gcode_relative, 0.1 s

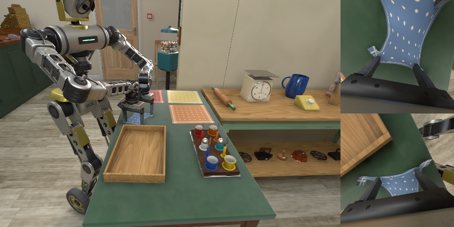R 342 21 13, 0 1 -100, -99 -15 0, 91. L 320 159 13, 0 -1 -100, -100 -10 0, 89. Base. Camera 909 -700 543, -38 80 -46, 89 45 4

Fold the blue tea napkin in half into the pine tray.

T1 G91 G1 X-0.1 Y-1.5 Z0.0 A-0.2 B0.0 C0.1 S93.1
T2 G91 G1 X-0.6 Y-0.3 Z0.0 A0.0 B0.0 C0.4 S91.5
